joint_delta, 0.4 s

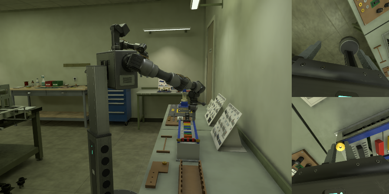R joints 63 12 -55 32 -80 -37 -29, 633 -234 138, 0 0 -100, -79 -61 0, 26. L joints 131 40 -130 101 -73 28 144, 520 362 478, 0 0 -100, 0 -100 0, 110. Torso joints 927. Base. Camera -685 -1577 605, 53 84 -15, 84 -54 -2

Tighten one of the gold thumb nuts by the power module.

R480492592490497418913475 B500500500
